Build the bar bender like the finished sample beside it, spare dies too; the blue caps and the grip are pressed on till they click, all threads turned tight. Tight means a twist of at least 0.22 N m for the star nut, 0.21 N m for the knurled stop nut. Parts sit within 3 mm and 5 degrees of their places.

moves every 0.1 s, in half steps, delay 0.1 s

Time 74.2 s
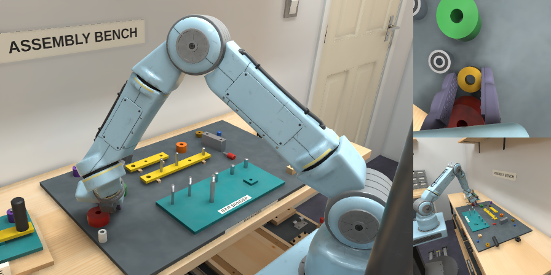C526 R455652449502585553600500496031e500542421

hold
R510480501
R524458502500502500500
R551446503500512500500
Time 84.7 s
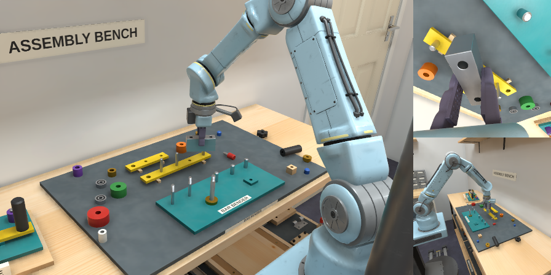C526 R505630493500600500518500402023e549525450

R486484441500462500500
R487486445500462500500
R488488449500464500500
R490490460500464500500
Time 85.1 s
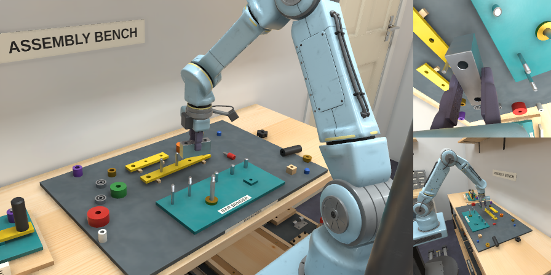C526 R503627481500600501545501411023e550520444

R492492465500464500500e510494494
R493494463500470500500
R491496456500478500500
R488500460500488500500
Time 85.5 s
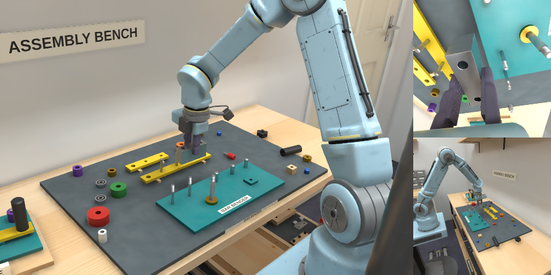C526 R501625472500600500565501424023e552518441

R493506471
R498508483
R498506491500500500500
hold
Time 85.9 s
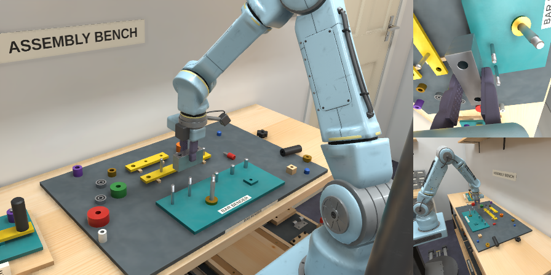C526 R499627466500600500568500426023e550517439

hold
hold
R496500483
R491500463
R488500449
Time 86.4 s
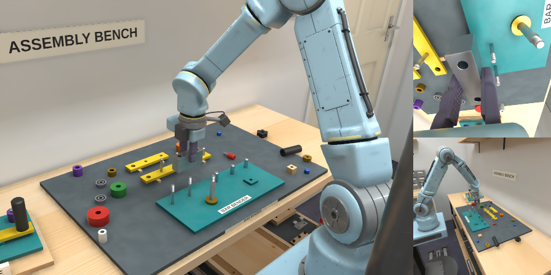C526 R499627465500600500568500426023e550517438

R488500449
R491508463
R495514480
R500518494
